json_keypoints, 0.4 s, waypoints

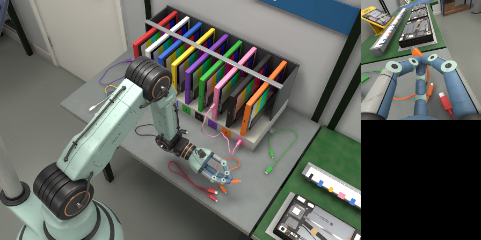R 392 -276 97, 7 -98 -19, -71 9 -70, 0, tips 0 -5 147, 8 4 147, -8 4 147. Base. Camera -185 -526 1205, 48 38 -79, 61 -79 -1
{"arm": {"points": [384.5, -158.3, 120.4, 399.5, -276.7, 104.1, 385.3, -274.9, 90.1], "thumb": [0.0, -5.4, 147.0], "index": [7.7, 3.9, 147.4], "middle": [-7.7, 4.1, 147.2]}, "base": [0.0, 0.0, 0.000]}

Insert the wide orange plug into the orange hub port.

{"arm": {"points": [378.6, -127.5, 111.7, 412.4, -242.9, 105.9, 395.8, -245.5, 95.1], "thumb": [0.0, 1.8, 143.4], "index": [-0.5, -0.6, 142.6], "middle": [1.9, -1.0, 142.0]}}
